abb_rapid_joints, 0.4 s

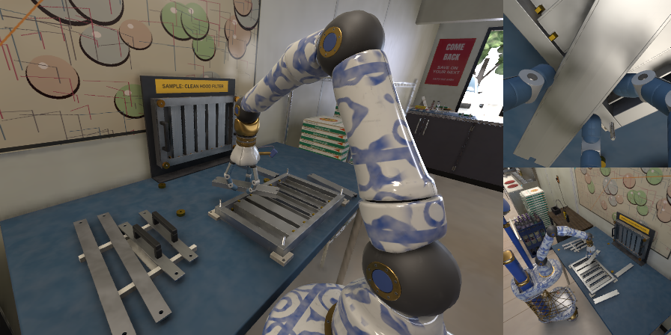R joints 23 27 6 96 -7 54 -127, 522 -168 951, 4 -7 -100, -40 92 -8, 48, tips 0 -37 147, 23 18 145, -23 18 145. Torso joints 502. Base. Camera 77 333 1301, 59 -71 -39, -75 -66 7
MoveAbsJ [22.8,26.9,5.8,96.0,-6.8,53.9,-127.3], vmax, fine, tool0;
g_MoveTo 47.6;
Set_thumb [0.0,-36.9,146.6];
Set_index [23.0,18.1,144.7];
Set_middle [-22.9,18.1,144.9];
Set_torso [502.0];
Set_base [0.0,0.0,0.0];

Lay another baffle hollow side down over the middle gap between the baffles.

MoveAbsJ [30.9,24.1,-0.4,103.9,-4.8,49.8,-122.7], vmax, fine, tool0;
g_MoveTo 32.8;
Set_thumb [0.0,-22.8,142.8];
Set_index [17.7,10.1,142.1];
Set_middle [-17.5,10.0,142.3];
Set_base [0.0,-0.1,0.0];
